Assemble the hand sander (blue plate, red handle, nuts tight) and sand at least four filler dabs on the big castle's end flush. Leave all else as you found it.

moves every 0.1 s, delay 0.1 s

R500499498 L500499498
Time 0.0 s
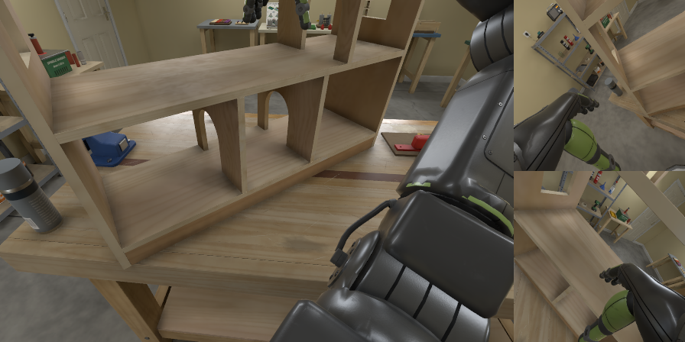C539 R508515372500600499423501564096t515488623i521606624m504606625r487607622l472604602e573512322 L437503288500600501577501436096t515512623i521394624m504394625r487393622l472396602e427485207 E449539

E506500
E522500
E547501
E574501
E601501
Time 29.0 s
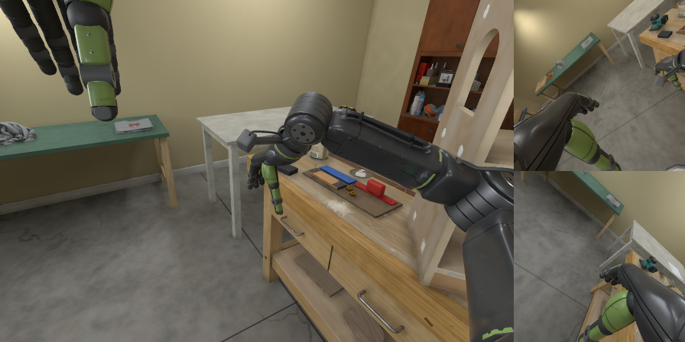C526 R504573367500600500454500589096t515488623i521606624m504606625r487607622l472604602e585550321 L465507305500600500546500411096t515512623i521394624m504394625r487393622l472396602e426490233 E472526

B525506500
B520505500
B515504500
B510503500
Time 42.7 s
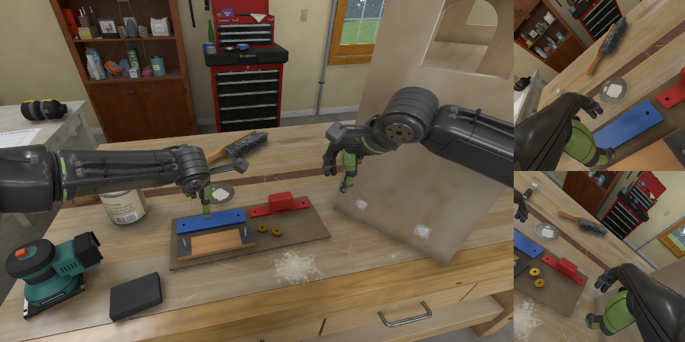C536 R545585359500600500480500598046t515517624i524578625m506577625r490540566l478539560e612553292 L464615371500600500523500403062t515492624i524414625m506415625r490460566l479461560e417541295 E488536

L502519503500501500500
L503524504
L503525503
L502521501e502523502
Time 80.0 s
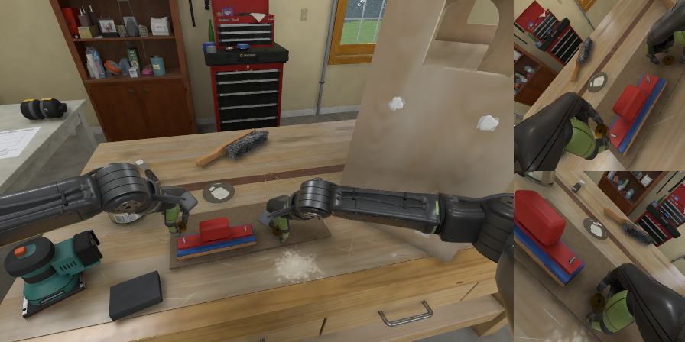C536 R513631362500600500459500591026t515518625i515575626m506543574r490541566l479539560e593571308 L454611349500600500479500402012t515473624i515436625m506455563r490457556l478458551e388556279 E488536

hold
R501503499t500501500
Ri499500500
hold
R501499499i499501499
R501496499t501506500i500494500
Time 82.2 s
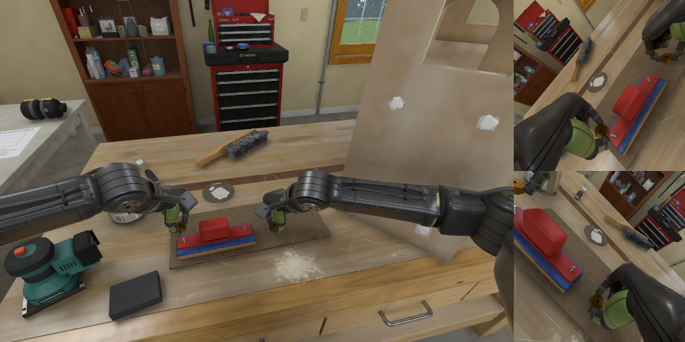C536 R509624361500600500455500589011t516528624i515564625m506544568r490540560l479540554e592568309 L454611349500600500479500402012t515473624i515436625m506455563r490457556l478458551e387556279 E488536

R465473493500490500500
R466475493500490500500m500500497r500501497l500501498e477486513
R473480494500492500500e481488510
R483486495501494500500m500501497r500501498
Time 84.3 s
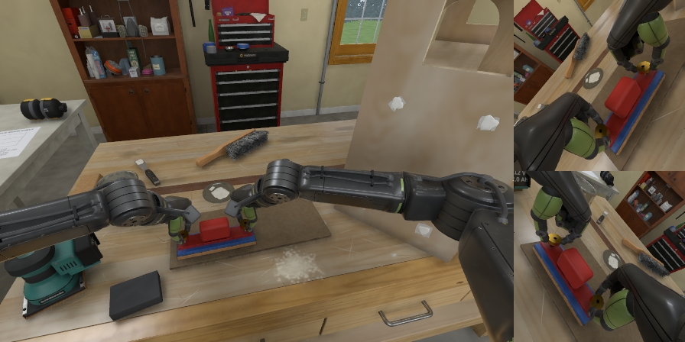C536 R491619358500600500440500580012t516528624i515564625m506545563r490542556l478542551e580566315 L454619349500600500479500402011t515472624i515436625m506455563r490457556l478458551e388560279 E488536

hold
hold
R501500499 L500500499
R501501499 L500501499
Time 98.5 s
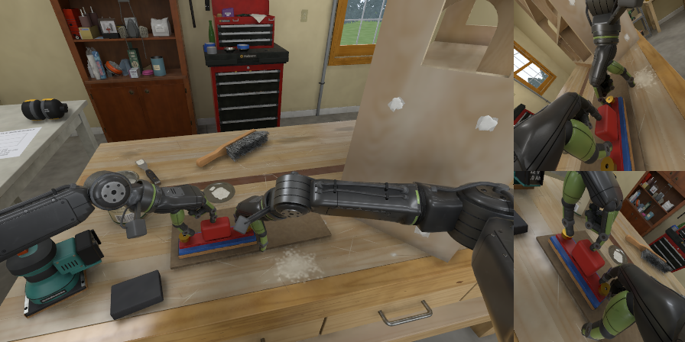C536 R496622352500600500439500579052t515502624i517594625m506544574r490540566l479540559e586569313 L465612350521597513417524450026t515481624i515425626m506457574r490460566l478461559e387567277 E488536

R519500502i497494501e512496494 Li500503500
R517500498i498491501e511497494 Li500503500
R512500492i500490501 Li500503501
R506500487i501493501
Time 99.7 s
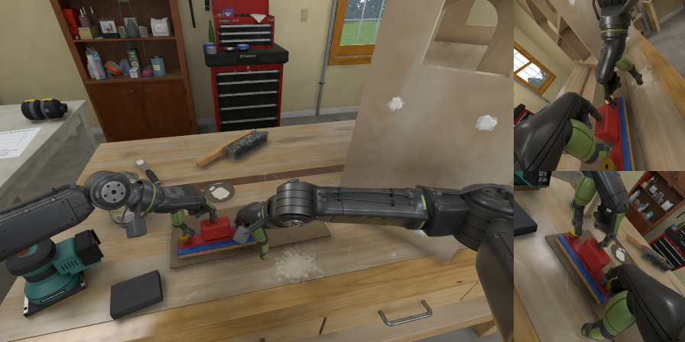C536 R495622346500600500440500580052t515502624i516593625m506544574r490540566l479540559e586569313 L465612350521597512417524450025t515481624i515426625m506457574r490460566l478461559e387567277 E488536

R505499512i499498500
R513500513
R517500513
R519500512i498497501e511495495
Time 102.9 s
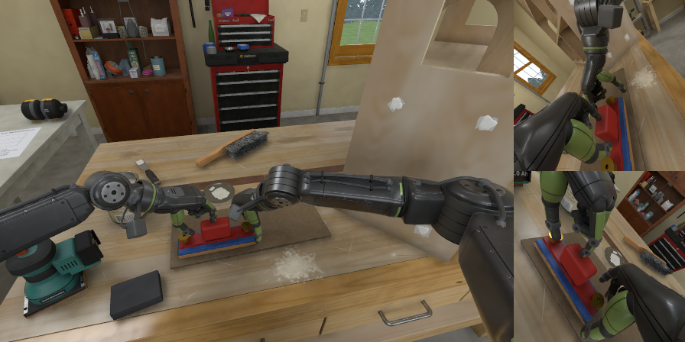C536 R492622359500600500439500580062t515496625i518599626m505546597r490540566l479540559e581568316 L465612350521597513417524450025t515481624i515426626m506457574r490460566l478461559e386567277 E488536

Rm501545511
Rm501520500
hold
Ri501504499
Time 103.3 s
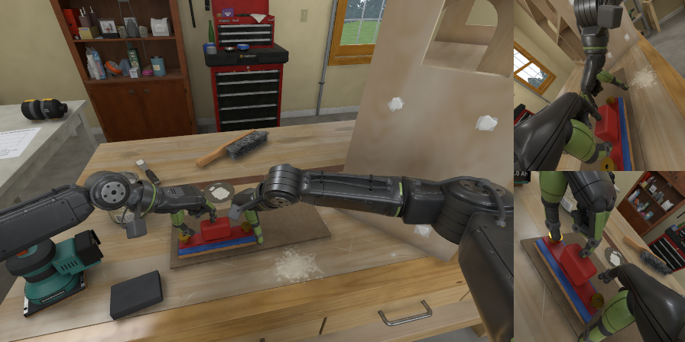C536 R492622359500600500439500580096t515488623i523602625m506604626r490540566l479540559e580568316 L465612350521597513417524450025t515481624i515426626m506457574r490460566l478461559e386567277 E488536

Rt500508501i501498500m500495500
R501499499500496500500t500516501i501490500m500488500
R501499499501492500500t500515501m500488500
R502498500501486500500t500512500i500494499m500488500
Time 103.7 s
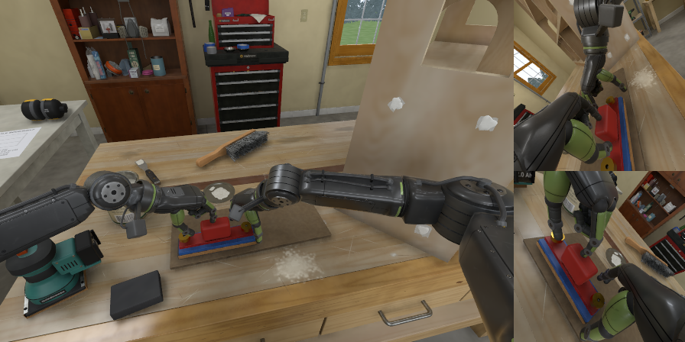C536 R492622358500600500436500577082t515499624i524595627m506598625r490540566l479540559e581568316 L465612350521597513417524450025t515481624i515426626m506457574r490460566l478461559e386567277 E488536

R502498500500481500500t500513500i500493499m500488500 Li500503500
R502498500500483501500t500514500i500490500m500488500
R502499500500488501500t500513500i500489500m500488500
R501500500500493500500t500510500i500489500m500488500
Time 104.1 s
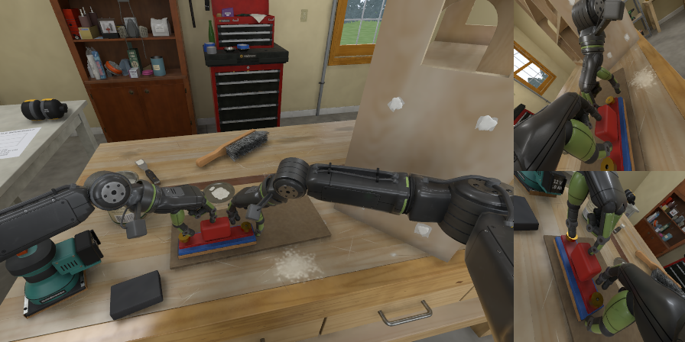C536 R493622358500600500420500560054t515515624i524585626m506583625r490540566l479540559e583567315 L465612350521597513417524450025t515481624i515426625m506457574r490460566l478461559e386567277 E488536

R500499500t500502500i500488500m500489500
Rt500501500i500495500m500495500
Rt500499500i500498500m501500500
Rt500506499i500498499m500498499r500500499
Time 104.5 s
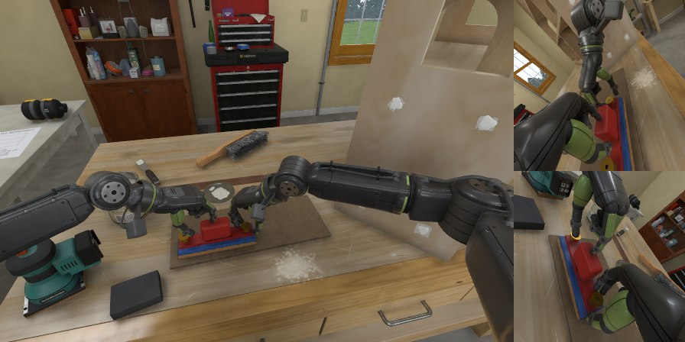C536 R493622358500600500417500556038t515520624i524574626m506573625r490540566l479540559e583567315 L465612350521597512417524450025t515481624i515426625m506457574r490460566l478461559e386567277 E488536

Rt500502500i500497500m500498500r499500500
Rt500506499i500496499m500496499r500500499
Rt500501500i500497500m500497500r499500500
Rt500503500i500495500m500496500 Li501502500
Rt500502501m500496501
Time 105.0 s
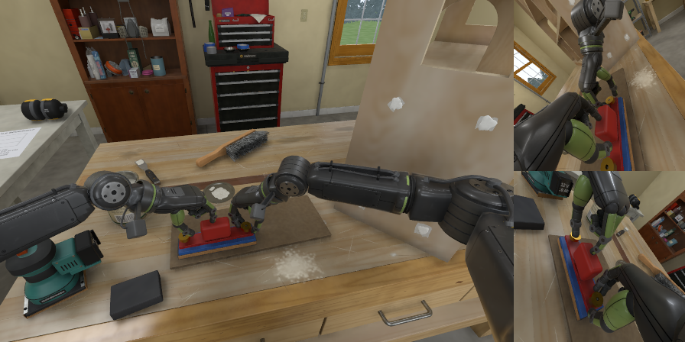C536 R493622358500600500417500556029t515525624i524569625m506569625r490540566l479540559e583567315 L465612350521597512417524450025t515481624i515426625m506457574r490460566l478461559e386567277 E488536

Rt500503500i500496500m500496500
Rt499504500i500501500m500498500r501500500
Rt499505500i500501500m500501500
Rm500501500
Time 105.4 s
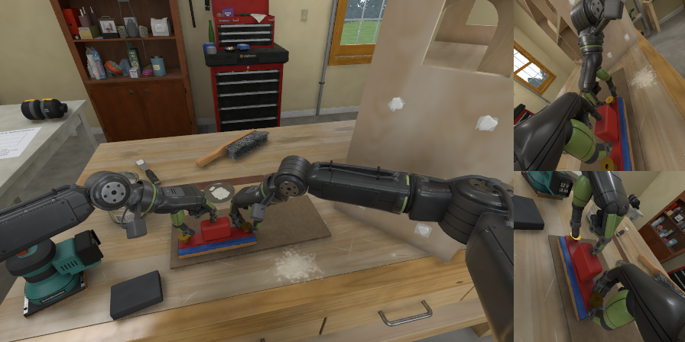C536 R493622358500600500417500556023t515529624i524568625m506566626r490540566l479540559e583567315 L465612350521597512417524450025t515481624i515425625m506457574r490460566l478461559e386567277 E488536

Rt500501500i500498500m500498500 Li500503500
Rt501506498i499495499m500494498r500501498l500500499
Rt501509497i499493498m500492497r500500497l500500497
Rt501511496i499493498m500492497
Rt501513496i499493498m500492497r500500497
R501500499500501500500t502515495i499492498m499492497r500500497l501501498 Li501503501
R500500499500510500500m499491497l501501498
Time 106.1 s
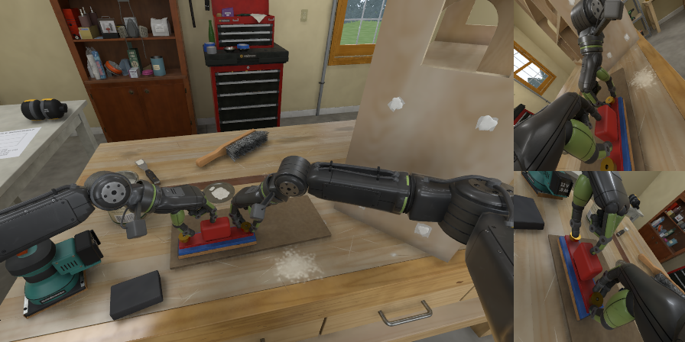C536 R493622358500600500417500556020t515531624i524566625m507565625r491540562l479540556e583567315 L465612350521597512417524450025t515481624i515426625m506457574r490460566l478461559e386567277 E488536

R500500498500521500500t502515495r500500497l501501498
R500500498499535499500t502516495i499491498l500500498e491511502
R500500498499546499500t503518494i498490497m500490496r499500497l500500498
R499501499499551500500t503520493i498489497m500488495r499501498l500500498
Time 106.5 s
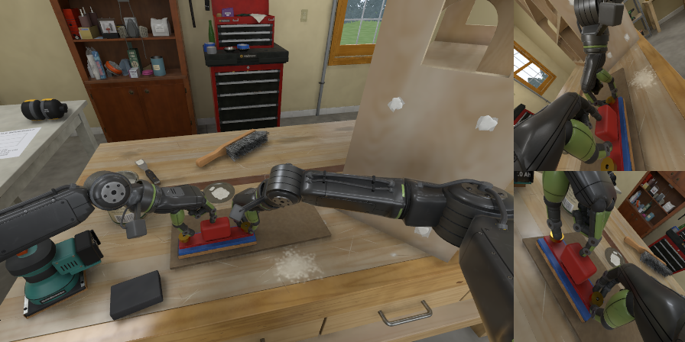C536 R493622358500600500446500584019t514532623i524566625m506565625r491540559l479541553e581569315 L465612350521597513417524450025t515481624i515426626m506457574r490460566l478461559e386567277 E488536

R499501499499552500500i498488497
R500500499500544499500t503521493r500501499l500501499e463505509 Li500503500
R500501499500532499500m500489496r500501499l500501499e471498507
R500501499499518499500
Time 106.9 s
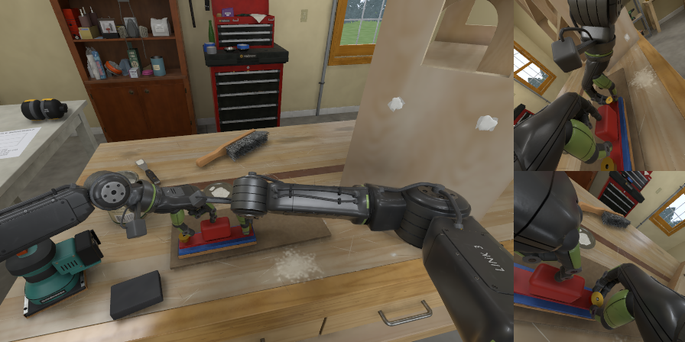C536 R493621358499600501511499599019t514532624i524566625m506565625r490541557l478541552e568573319 L465612350521597513417524450025t515481624i515426626m506457574r490460566l478461559e387567277 E488536

hold
Rr500501499
R501501499500500500500
hold
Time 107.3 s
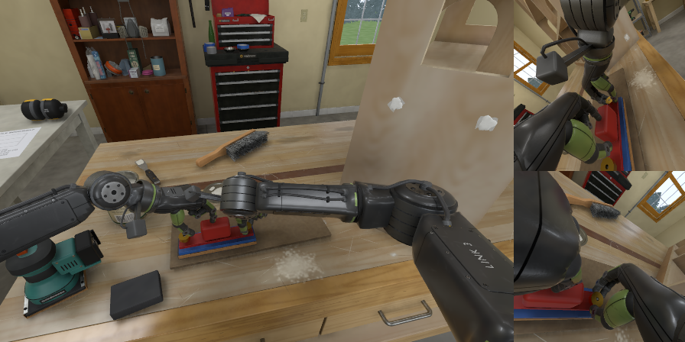C536 R492621358500600500521500598019t514532624i524566625m506565625r490542556l478542551e564573320 L465612350521597513417524450025t515481624i515426626m506457574r490460566l478461559e386567277 E488536

Li501503500
Rt503517494i499491497m500491496r500501500
Rt501507498i499497499m500496499
Rt500499500i500501500m500501500r500499500
Rt500497500i500503500m500503500r500499500
Rt500495500i500505500m500505500
Rt500493500i500505500m500505500r500498502l500500502 Li500504499
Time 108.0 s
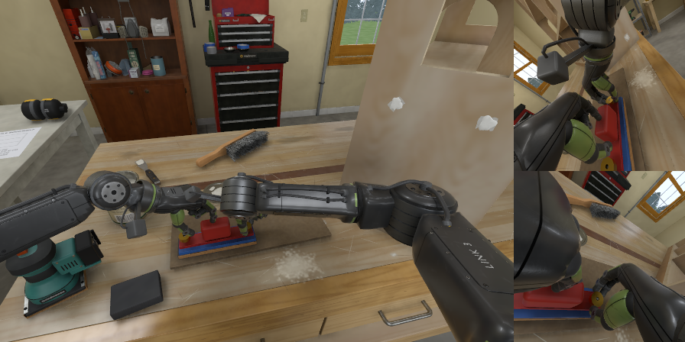C536 R493622358500600501522499598024t514529624i524568625m506567625r490542556l478542551e564573320 L465612350521597513417524450025t515481624i515425625m506457574r490460566l478461559e387567277 E488536

R501499500i500503500r500499506l500499503
Ri499500500m500501500r500500505l501498506
R501499500500499500500t501499500i500499500r500500504 Li501504500
R500499500500490500500l500500503
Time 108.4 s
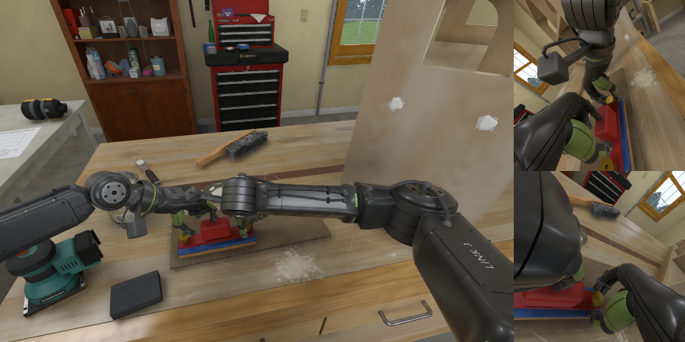C536 R493622358500600500521500598033t514523624i524572625m506571625r490541561l479540556e564573320 L465612350521597512417524450025t515481624i515425624m506457574r490460566l478461559e386567277 E488536

R500499500500479500500i500499500r500500502l500500502 Li501504501
R501499500500465500500r500500502l500500502e529492495
R502499500500454501500l500499502
R502498500501449501500r500500502
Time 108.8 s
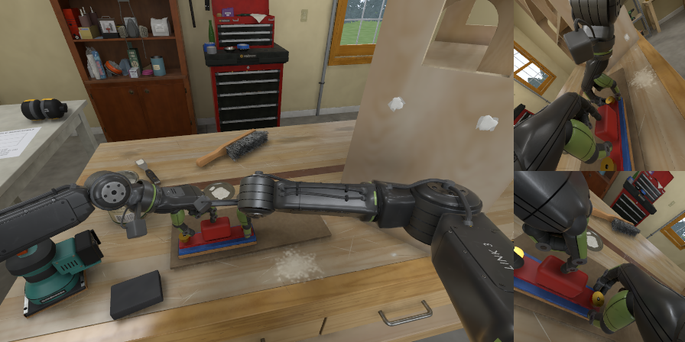C536 R493622358501600500482501598033t515523624i524571625m506571625r490540564l479540559e571571319 L465612350521597513417524450025t515481624i515425625m506457574r490460566l478461559e387567277 E488536

R502498500501449501500e528485492
R501498501501458501500
R501498502501469502500t500502500i500497500m500497500
R500499501501482501500t500503500i500496500m500495500
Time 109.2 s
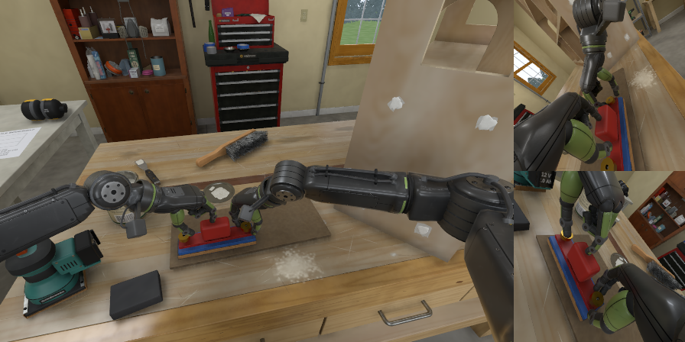C536 R493622358501600500424501565033t515523624i524571625m506571625r490540565l478539559e582566315 L465612350521597513417524450025t515481624i515426625m506457574r490460566l478461559e386567277 E488536

Ri500496500
Rt500503501i500495500m500495500
Rt500503501i500495500m499500500
Rt500503500i500501500m500501500
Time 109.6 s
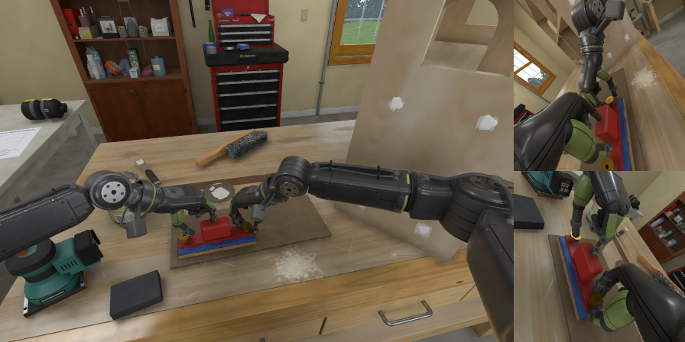C536 R493622358500600501417500556025t515527624i524566626m506567626r490540565l478539559e583566315 L465612350521597512417524450025t515481624i515426625m506457574r490460566l478461559e386567277 E488536

Rt500505500i500501500
Rt500505500
Rt500499500i500499500m500499500
Rt500505498i499495499m500496499l501500499
R500499500t501512496i499492498m500493498r500500497l501500497
Rt501517494i499490497m500491496
Rt501517495
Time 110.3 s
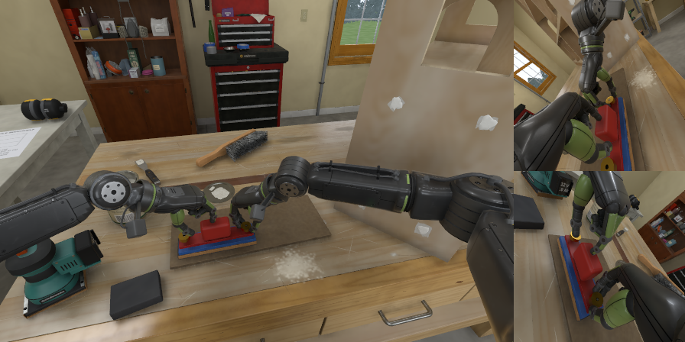C536 R493622358500600501417500556021t515530624i524566626m506567625r491540565l479539558e583566315 L465612350521597513417524450025t515481624i515426625m506457574r490460566l478461559e386567277 E488536

R501499499499508500500t501517495m499491497r499500497l501500498
R501499498499520500500i498491497l501501498
R500500498499533500500t502517494r500500497l500500498e491511502
R500500499499545499500t503518494i498490497m500489496r500501497l500500498
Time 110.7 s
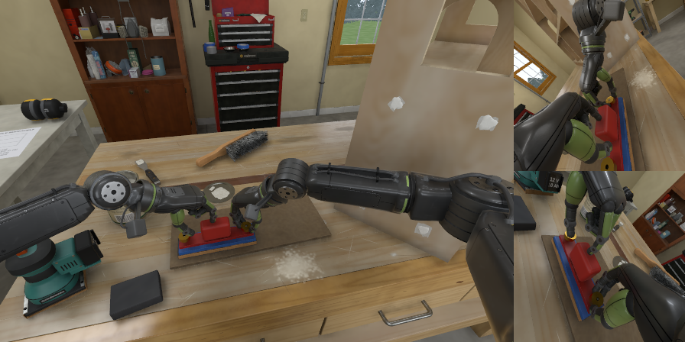C536 R493622358500600500426500568019t515532624i524565625m506567625r490540561l479539555e583566315 L465612350521597512417524450025t515481624i515426625m506457574r490460566l478461559e386567277 E488536

R500500499499551499500t503520493i498488497m500488496l500500498
R500500499500552500500t503521492m500488495r500501497l500501498
R500500499500544500500l500501498
R500501499499533499500i498488496r500501498e470499507
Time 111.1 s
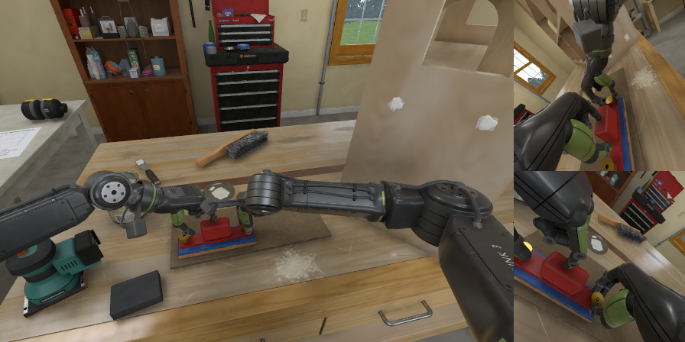C536 R493622358499600500489500599019t515532624i524565625m506566625r490541558l479540553e572572318 L465612350521597512417524450025t515481624i515426625m506457574r490460566l478461559e386567277 E488536

R501500499499519499500
Rr499501499l500501499
R501500499500501500500
hold
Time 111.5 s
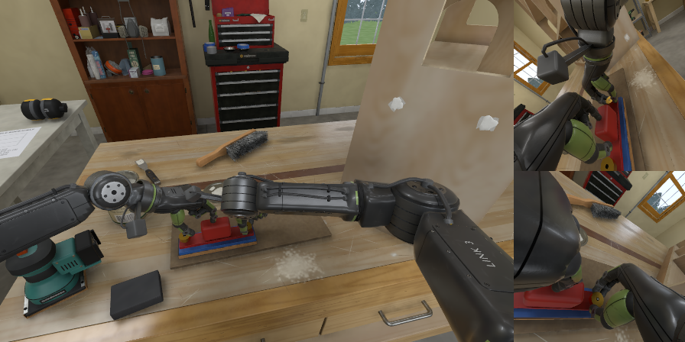C536 R493621358500600500521500598019t515532624i524565625m506566625r490542556l478541551e564572320 L466612350521597512417524450025t515481624i515425626m506457574r490460566l478461559e387567277 E488536

Rt502518494i498490497m499490497r500501500
Rt501508498i499496499m500496499
Rt500499500i500501500m500501500r500499500
Rt500497500i500503500m500503500r500499500
Rt500495500i500504500m500504500
Ri500504500m500504500
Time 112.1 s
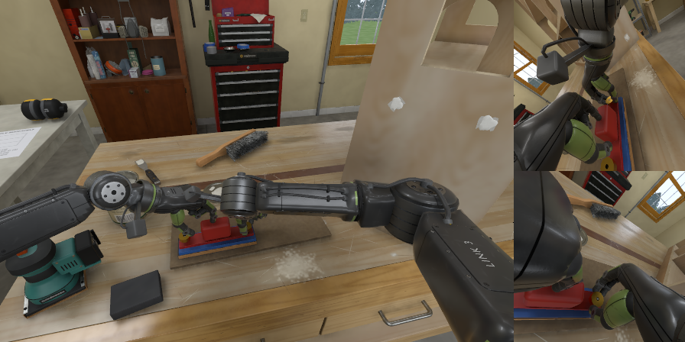C536 R492621358500600501521500598023t515530624i524567625m506568625r490542556l478541551e564572320 L465612350521597513417524450025t515481624i515425625m506457574r490460566l478461559e387567277 E488536

R501500500m500502500
Rt500497500i500501500m500499500r500500502l500499501
R501499500500499500500t500497500m500499500r500499504l500499504
R501499500500491500500r500497504l501497504 Li500505500
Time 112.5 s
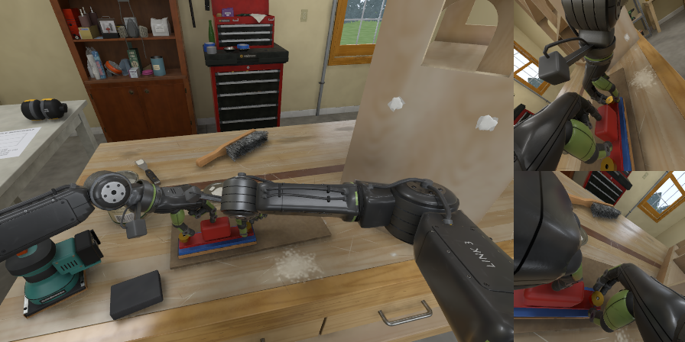C536 R493622358500600500521500598030t515525624i524571625m506571625r490542557l478541551e564572320 L465612350521597513417524450025t515481624i515425625m506457574r490460566l478461559e386567277 E488536

R500499500500480500500r500499506l501499505
R501499500500466500500t500499500e528493495
R502499500500455501500l500500503
R502498500501449501500r500500502
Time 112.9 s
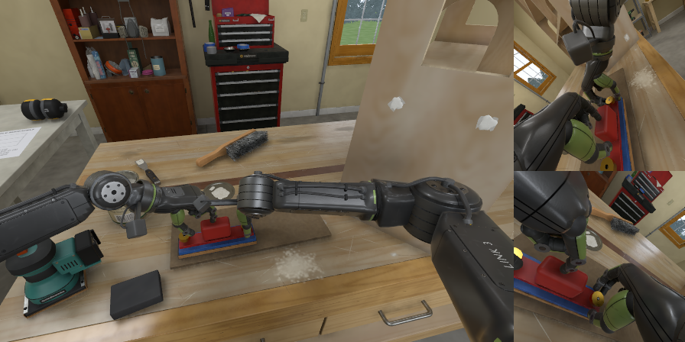C536 R493622358501600500483501598032t515524624i524571625m506571625r490540563l478539557e571570319 L465612350521597513417524450025t515481624i515426626m506457574r490460566l478461559e387567277 E488536

R501499500501449501500r500500502l500500502e527486492
R501498501501457501500r500500502
R501497502501468502500t500501500i500497500m500498500l501500501
R500499501500481501500t500504500i500495500m500495500 Li501504500
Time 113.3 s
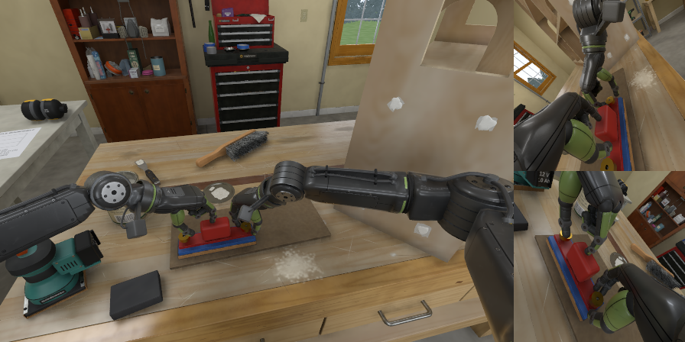C536 R493622358501600500424500565032t515523624i524571625m506571625r490540565l478539559e582566315 L465612350521597512417524450025t515481624i515426625m506457574r490460566l478461559e386567277 E488536

R500499501500492501500i500495500 Li501504499
Ri500494500m500495500
Rt500503501i500497500m500495500
Ri499500500m500495500 Li501504500
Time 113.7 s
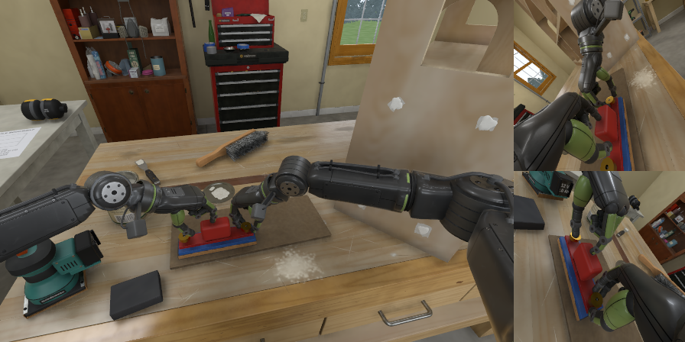C536 R493622358499600500417500556024t515527624i524566626m506565625r490540566l479539559e583566315 L465612350521597512417524450025t515481624i515426625m506457574r490460566l478461559e386567277 E488536

Rt500504500m500500499
Rt500502499i499496499m500498499
Rt501511497i499491498m500493497r500500499l500500499 Li501504501
Rt502519494i499487496m500488496r500500497l500500497
Rt502523492i498485496m499486495l501500497
R501500498500508499500r500500497
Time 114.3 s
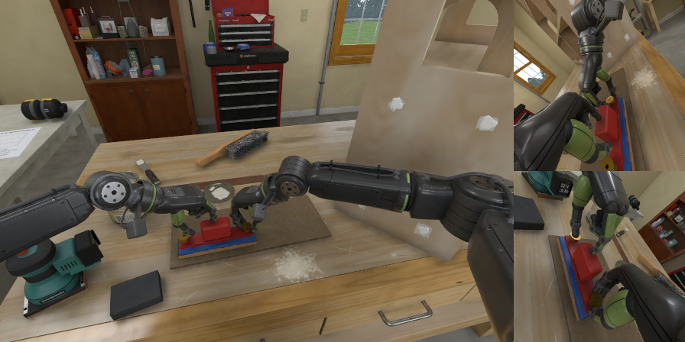C536 R493622358499600500417500556019t515530624i524565626m506564625r490540564l479539558e583566315 L465612350521597512417524450025t515481624i515426625m506457574r490460566l478461559e386567277 E488536

R500500497499519499500m499488495r500500497l501501497
R500500498499532499500t504522492e492510502
R500501498499544499500r500500497l500500498
R500501498499552500500r500501497l500500498
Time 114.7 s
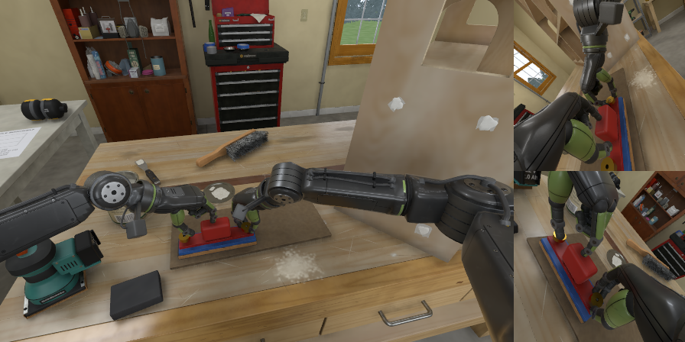C536 R493622358500600500442500581018t513531624i524564626m505564625r490540561l479540554e582567315 L465612350521597512417524450025t515481624i515426626m506457574r490460566l478461559e386567277 E488536

R500501498500552500500
R500501498500546499500
R500501499499536499500t507522492r500501498l500501499
R501501499499522499500e479501504 Li500505500
